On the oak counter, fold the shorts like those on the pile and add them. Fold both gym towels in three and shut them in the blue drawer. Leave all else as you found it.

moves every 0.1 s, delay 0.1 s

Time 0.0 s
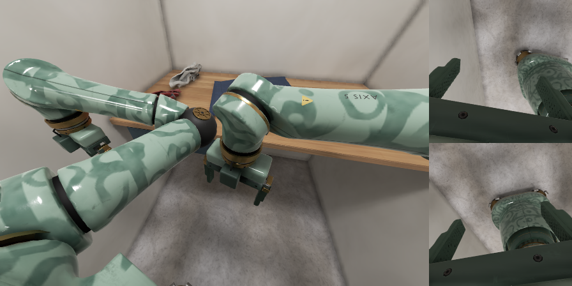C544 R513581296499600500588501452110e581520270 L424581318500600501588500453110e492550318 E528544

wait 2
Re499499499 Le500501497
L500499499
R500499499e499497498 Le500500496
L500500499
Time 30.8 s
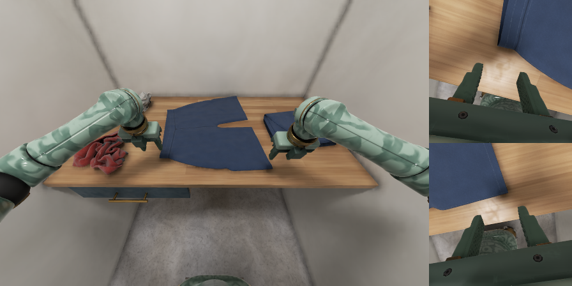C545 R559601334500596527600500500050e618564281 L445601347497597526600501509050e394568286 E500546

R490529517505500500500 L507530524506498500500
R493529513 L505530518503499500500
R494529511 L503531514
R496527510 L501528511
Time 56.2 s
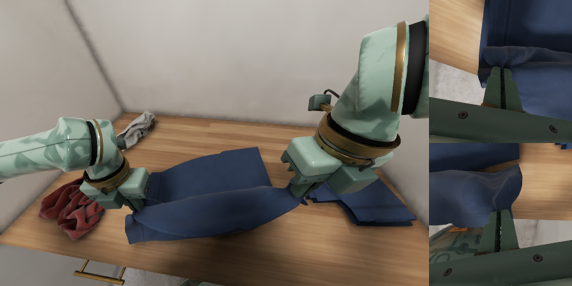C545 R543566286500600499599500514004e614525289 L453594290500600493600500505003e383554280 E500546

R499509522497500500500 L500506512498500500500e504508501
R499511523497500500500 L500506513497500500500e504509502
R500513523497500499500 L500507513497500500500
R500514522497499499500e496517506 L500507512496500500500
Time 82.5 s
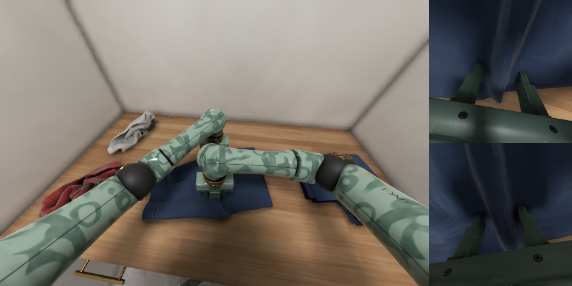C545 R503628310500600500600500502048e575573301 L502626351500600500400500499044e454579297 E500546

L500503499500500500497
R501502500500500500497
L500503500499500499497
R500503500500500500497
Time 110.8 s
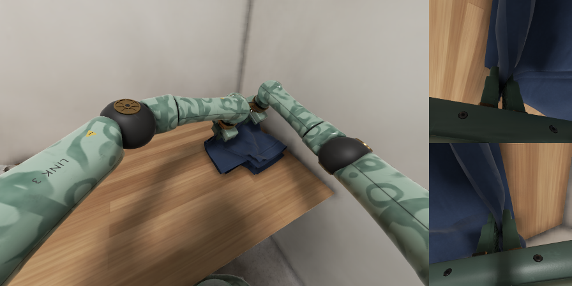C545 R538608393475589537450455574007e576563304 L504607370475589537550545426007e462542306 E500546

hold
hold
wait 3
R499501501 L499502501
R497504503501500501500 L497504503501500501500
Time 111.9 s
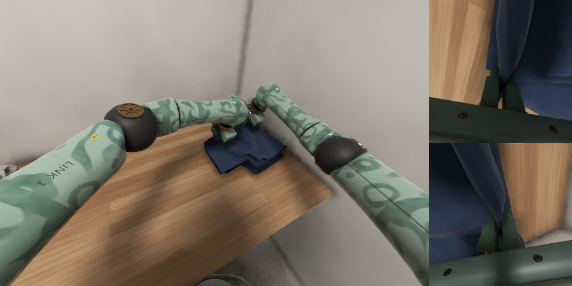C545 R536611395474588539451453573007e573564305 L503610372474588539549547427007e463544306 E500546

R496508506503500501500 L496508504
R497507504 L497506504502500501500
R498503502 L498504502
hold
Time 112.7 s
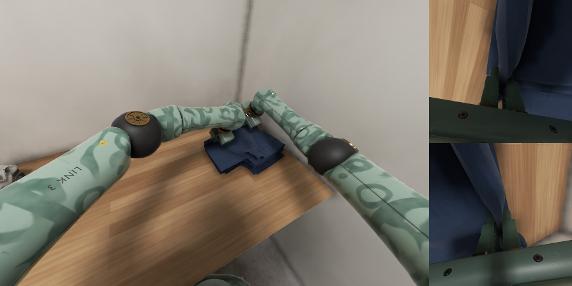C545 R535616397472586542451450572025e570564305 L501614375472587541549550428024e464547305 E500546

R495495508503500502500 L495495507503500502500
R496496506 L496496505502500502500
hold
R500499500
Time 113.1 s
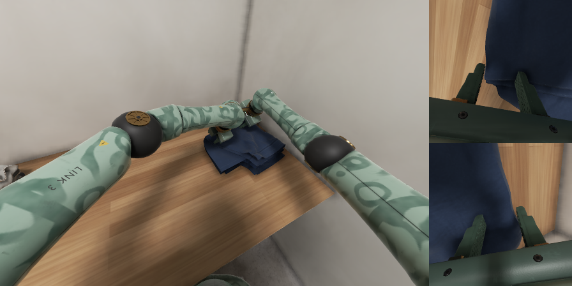C545 R533615400470585544452447570045e567563306 L499613377470585544547553430045e465547305 E500546

hold
hold
R499490499 L500491501
R499481500 L500482501501499500500
R499473499 L500474500
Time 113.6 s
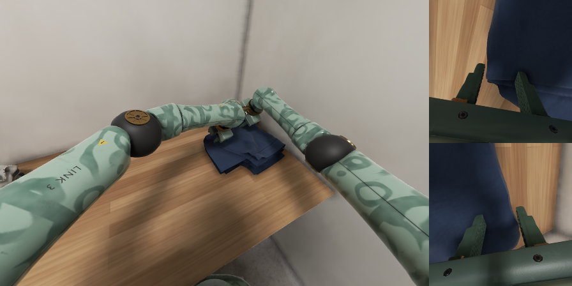C545 R533611400470585544452447570045e568562306 L500610377470585544548553430045e464545306 E500546

R500470497 L500470498500500500500
R503466495499500500500 L502465496498500499500
R504462493498500499500 L504462494e494475500
R505460492498500499500 L504460493498500499500e496473500
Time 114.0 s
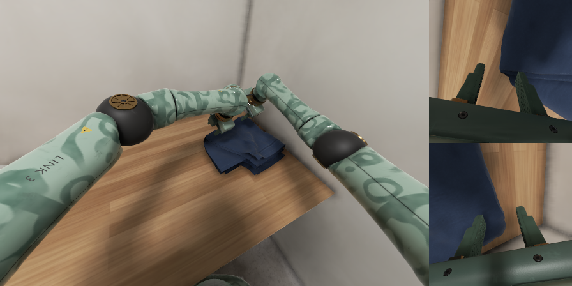C545 R534597398471585543452448571045e573558306 L500596376471586543549552429045e461536307 E500546

R505462491 L504461492
R505465492 L505464493
R504468493 L505468493
R504472494 L504473494
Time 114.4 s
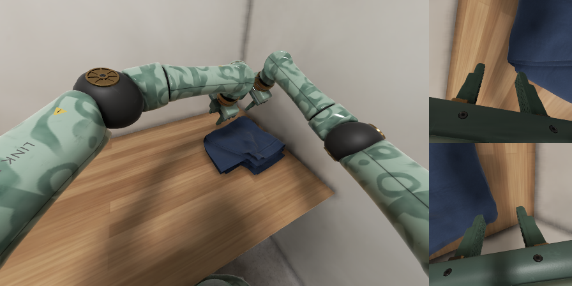C545 R536582395471586542452449571045e577553307 L502581373471586542549551429045e461527306 E500546

R503478494 L503478495
R501487496 L502487497
L501495498
hold
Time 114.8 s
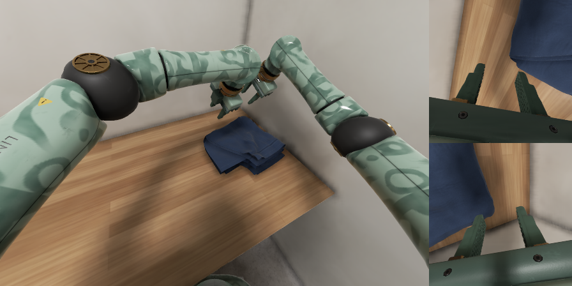C545 R537576394471586542452449571045e578551307 L503575371471586542549551429045e461524305 E500546

hold
R501508503500500500460 L501508504501500500460
R502517507501500500460 L502518508502500501460
R503526511502500501469 L503527511502501502466
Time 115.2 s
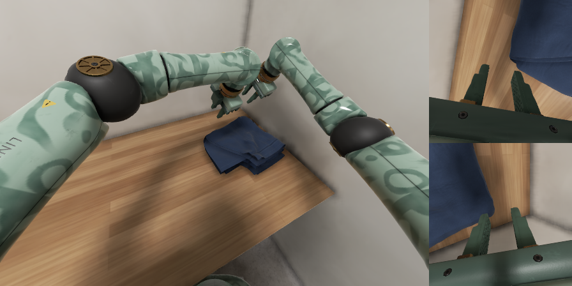C545 R537580396471586542452449571001e577552307 L504579373471586543549552429003e463527306 E500546

R502530512503500502500 L503530511503501502500
R501534511504500502500 L502534510504500502500
R500536509504500502500 L500537510504500502500
R500536508505500503500 L499536508505500502500
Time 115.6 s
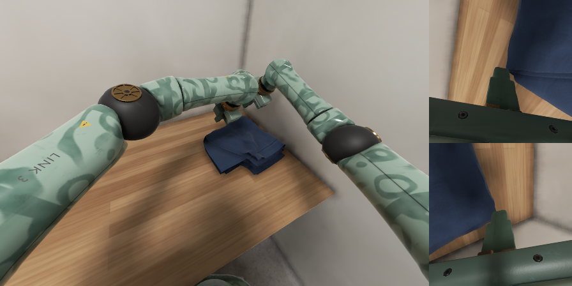C545 R538594400469583546453444569000e575558306 L504593378468583546546556432000e468537305 E500546

R499533506505500503500 L498534506505500503500
R498528504505500503500 L498529504505500503500
R497522502504500502500 L498523502504501502500e506512496
R498512501 L498513500e501505499
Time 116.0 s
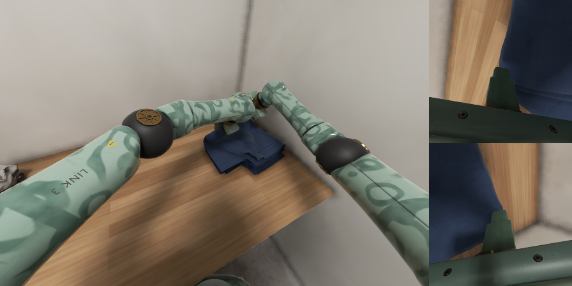C545 R537605402465579551456439565000e574564304 L504604380465579551544562435000e471545303 E500546

R499503500
L500500499500500500500
hold
hold
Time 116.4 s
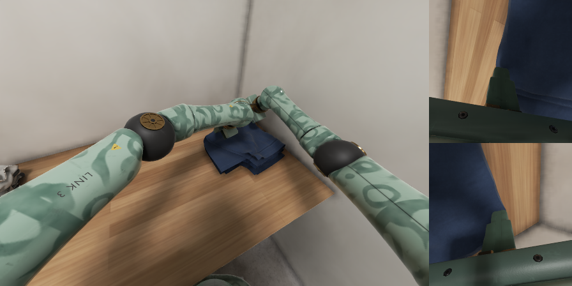C545 R537608403465578552456438565000e574565304 L503607380465578552543563435000e472546303 E500546

hold
R499502500 L500501500
R499504500 L499504500
R499505500501500501500 L499506500
R500505500 L499505500
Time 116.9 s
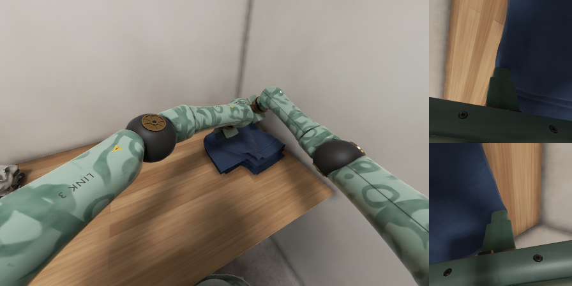C545 R536609403465578552456438565000e573566304 L503608380465578552543563435000e472547303 E500546

R500505501 L500505500
R499504501 L499505500501499501500
R498504501 L499505500
R499505500 L499505500
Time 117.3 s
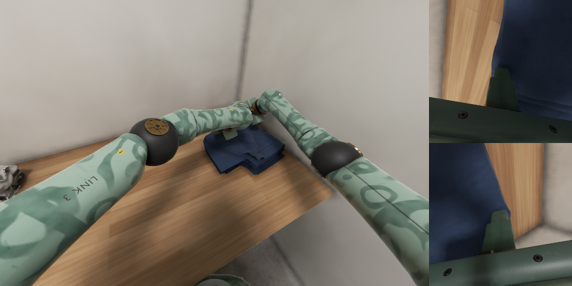C545 R536612403464578552456437564000e572566304 L503610381464577552544563436000e474550301 E500546

R499505500 L500505501
R499505500 L500505500
R500504501501500501500 L500505500
R500505501 L499505500
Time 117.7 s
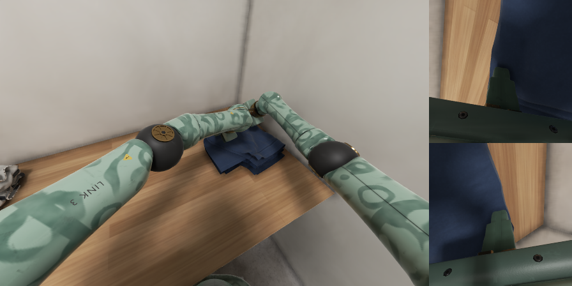C545 R536614403464577552456437564000e571566304 L503613381464577552543564436000e476552300 E500546

R499505500 L499505500
R499505500 L499505500
R499505501 L499505500501500500500
R499505501 L500505500
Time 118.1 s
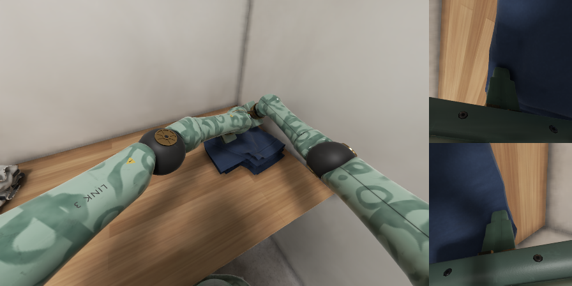C545 R536617404464577553457436564000e569566304 L502615381464577553543564436000e477554299 E500546

R499504501 L500505500
R500504500501500500500 L500504500
L499502500
hold
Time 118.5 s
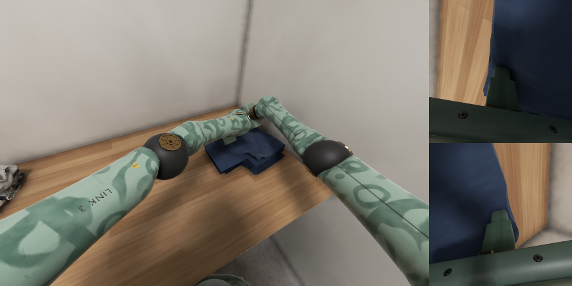C545 R535619404464576553457436563000e568566304 L502617382464577553543564437000e478556298 E500546

hold
R499498499 L499499500
R497491497499501500500 L497492498499500500500
R494483495498501499500 L494484496
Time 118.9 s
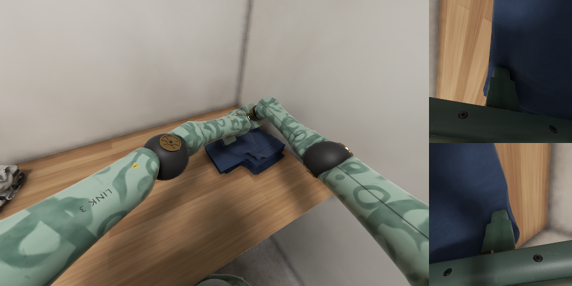C545 R535618404464577553457436563000e569567304 L502617382464577553543564437000e476554300 E500546

R494476494498500498500 L493476494498500499500
R495471493497500498500 L495471493497501498500e477471514
R499466492496500498500e512487503 L499466492496501498500
R502464490496500497500 L502463491495500497500
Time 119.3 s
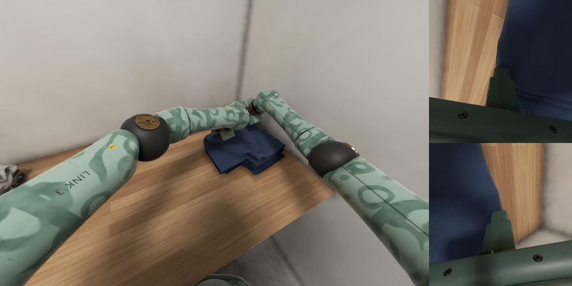C545 R533607402466579551456439566000e573564305 L500607379466579551544561434000e466543305 E500546

R503462489495500497500 L504462491495499497500
R504462489495500497500 L504461491495500497500
R506465491495499497500 L505464491496500497500
R507469492496499498500 L507468492496500498500
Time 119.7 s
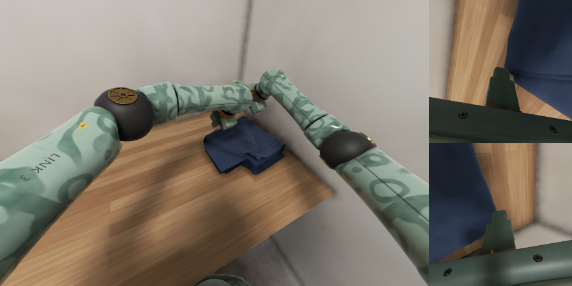C545 R535592398470584546454445570000e576557306 L502591376469584545546555430000e462533306 E500546

R507473492497500498500 L508473493497500498500
R507478493497500498500 L507477494497500498500
R503486496 L503486496
L501495498
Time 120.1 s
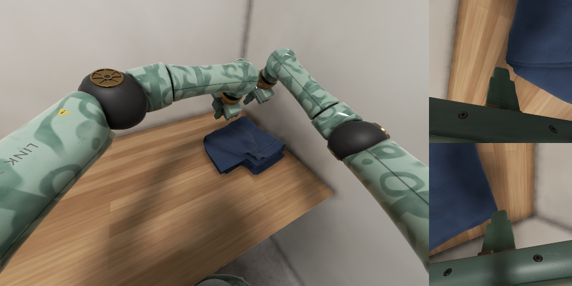C545 R537582395472586542452449572000e577553307 L504581373472586542548551428000e463529306 E500546

hold
hold
R500499499 B500500501
B497503507
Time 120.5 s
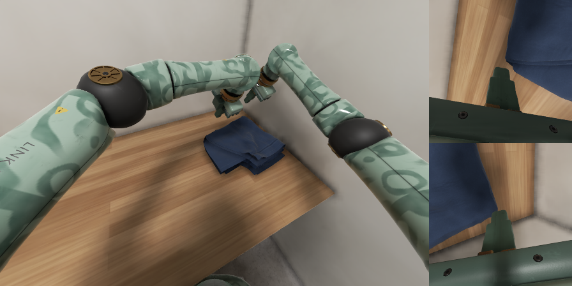C545 R538581395472587541452450572000e577552307 L505580373472587541548550428000e463528305 E500546

B493507520
B487512535
B482517548
B477521559
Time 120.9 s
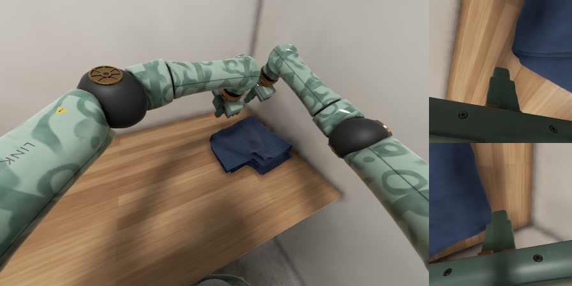C545 R537581395472587541452450572000e574552307 L504580373471587541548550428000e460528303 E500546

B474523567
B471524573
B470525576
B470525576
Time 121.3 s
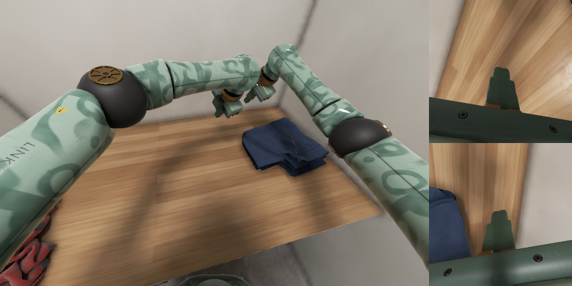C545 R537581395472587541452450572000e573552307 L505580373472587541548550428000e459528302 E500546

B472524571
R501499499 B475521564
B479518555
B484515543
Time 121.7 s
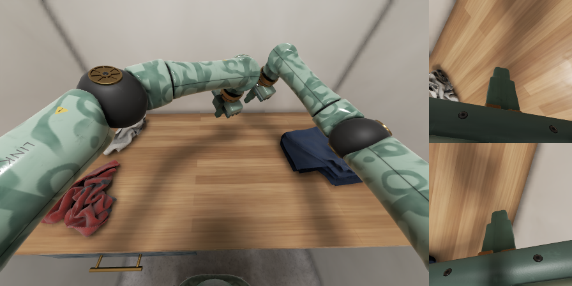C545 R538581395472587541452450572000e575552307 L505580373472587541548550428000e461528304 E500546

B489511530
B495505515
hold
hold
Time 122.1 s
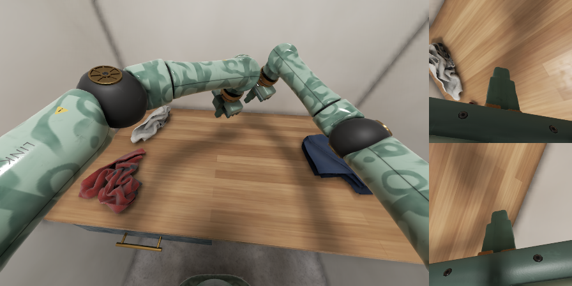C545 R538581395472587541452450572000e578552307 L505580373472587541548550428000e464528306 E500546

hold
hold
hold
hold
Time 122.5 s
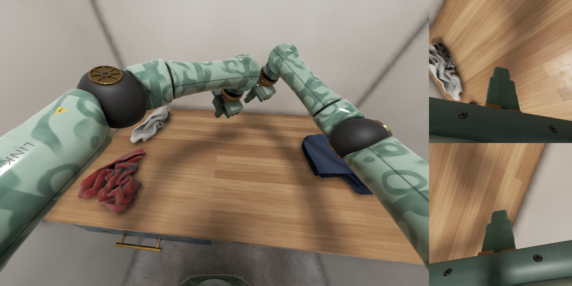C545 R538581395472587541452450572000e578552307 L505580373472587541548550428000e463528306 E500546

hold
R500497499 L500497499
R500491499e497494498 L500492499e500499499
R500485499e494486497 L500485499e501497497
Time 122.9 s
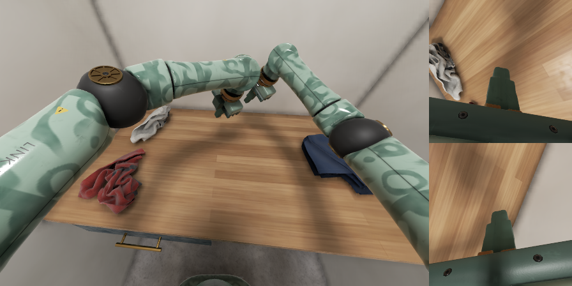C545 R538581395472587541452450572000e577551307 L505580373472587541548550428000e463528305 E500546

R499480498501500500500e492480496 L500480499501500500500e502493495
R499476498e491476495 L500477498e504489493
R500471499e490471495 L500473499e506485492
R500473499e490470496 L500474499e506484492
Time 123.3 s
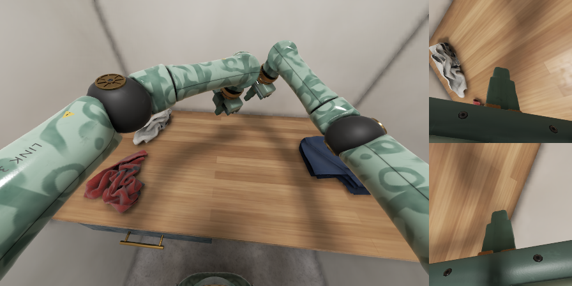C545 R538579398472586542452450572000e573549308 L505579376472586542548551428000e465531306 E500546

R501477500e491472496 L499477500e506485492
R500479500e491473496 L500479500e507485492
R500480500e491474496 L500480500e507485492
R500478500e491473496 L500478500e507484492
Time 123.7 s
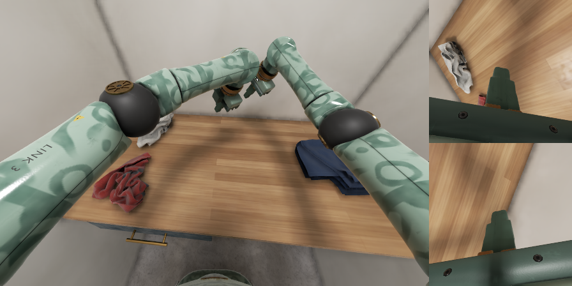C545 R538579401472586542452450572000e570546310 L505578379472586542548550428000e468533306 E500546

R499480499e491474496 L500481499e507485493
R500480499e491473496 L500481499e508484492
R500479500e490470496 L500479500e509482491
R501480500e490470496 L501481500e510483491
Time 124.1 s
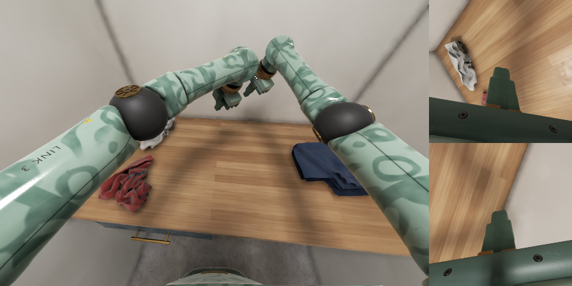C545 R538579404472586542452450572000e566543311 L504578382472586542548550428000e471535305 E500546

R500481500e489469496 L500481500e510482491
R500480500e490470496 L500481499e510482491
R500479499e493473496 L500482499e511482491
R500480498501500500500e497478496 L500485499e510483491
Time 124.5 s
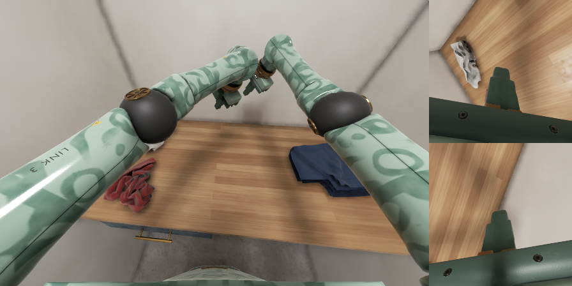C545 R538578406472586542452450572000e562540312 L504578384472586542548550428000e475536304 E500546

R500474497e499476496 L500482499e508477492
R500473497501500500500e499476496 L500479498e505476494
R500475497e499477496 L499478498e503478495
R499477498501500500500e499480497 L499479498500500499500e501481496
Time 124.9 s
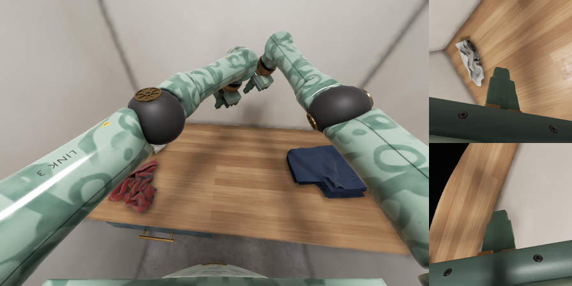C545 R538576408472586543452449571000e561538313 L504578386471586542548551429000e478535303 E500546

R499479499e500482497 L500480499501500500500e501481497
R500481498501500500500e500483497 L500481498501500500500e500483497
R500484498e499481497 L500484498e503484496
R500490498e498486498 L500490499e503489497
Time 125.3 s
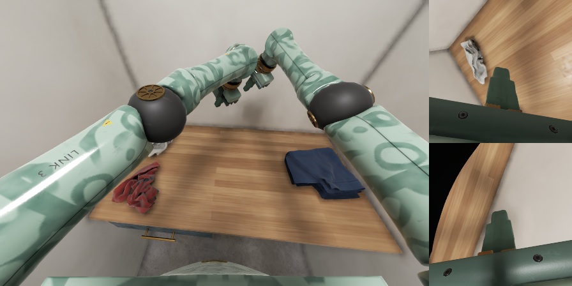C545 R538575408472585544452448570000e561535313 L504577386472586543548551429000e479533303 E500546

Re499495499 L500497499
R500500500
hold
hold
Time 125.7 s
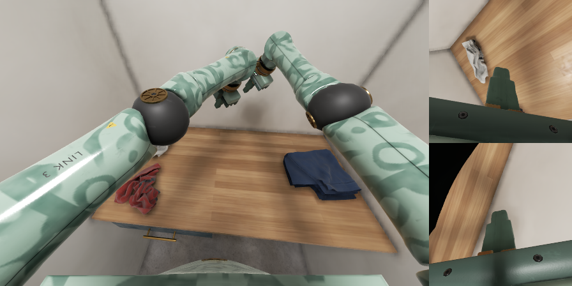C545 R538576409472585544452448570000e561537313 L504578387472586543548551429000e480535303 E500546

hold
E509501
E533503
E566506
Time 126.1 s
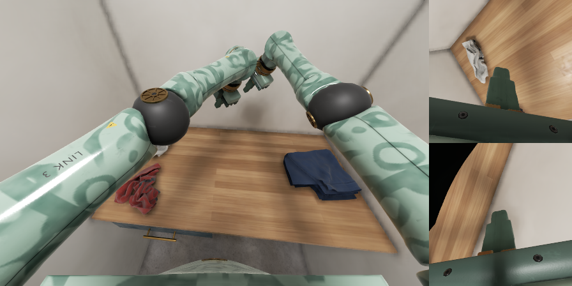C545 R540576408473585544453448571000e562537312 L507578387473586543547551428000e481535303 E501546

E595508
E609509
E603509
E577506
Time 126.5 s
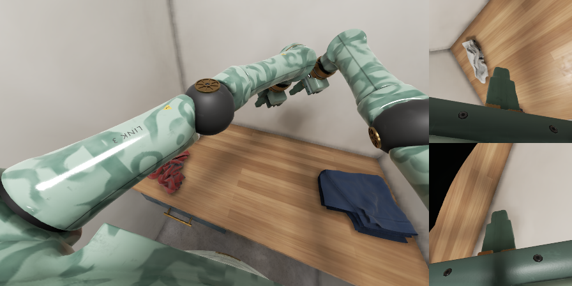C547 R593576388488585551477448582000e583536290 L554578378487586550522551417000e504535307 E519547

hold
hold
hold
hold
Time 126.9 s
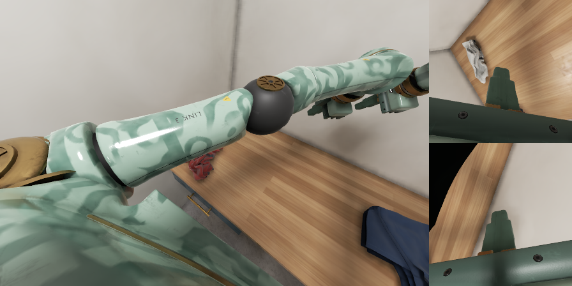C548 R630575360501585552499448585000e595536267 L590577360501586551500551414000e523534304 E534549

hold
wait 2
B500500504
B502498514
B504496528
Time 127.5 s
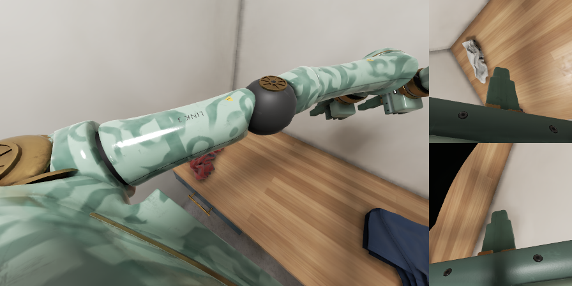C548 R631575359501585552500448585000e595536268 L591577360501586551500551414000e523534304 E534549

B506495542
B507494555
B509493565
B510492571
